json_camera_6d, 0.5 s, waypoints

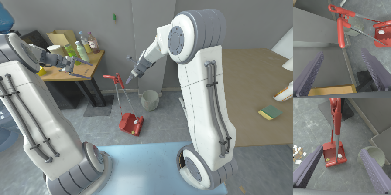R -107 -130 689, -45 25 86, 57 -66 49, 80. L -381 -175 656, 54 11 84, -16 99 -2, 80. Camera 1276, 0 -66 -75
{"right": {"position": [-0.107, -0.130, 0.689], "rotation": [-0.688, -0.710, -0.153, 0.569, -0.658, 0.493], "gripper": 0.080}, "left": {"position": [-0.381, -0.175, 0.656], "rotation": [0.828, 0.127, -0.546, -0.165, 0.986, -0.021], "gripper": 0.080}}

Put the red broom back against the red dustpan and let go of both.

{"right": {"position": [-0.105, -0.133, 0.686], "rotation": [-0.690, -0.708, -0.148, 0.568, -0.657, 0.495], "gripper": 0.080}, "left": {"position": [-0.384, -0.176, 0.652], "rotation": [0.827, 0.127, -0.547, -0.166, 0.986, -0.021], "gripper": 0.080}}
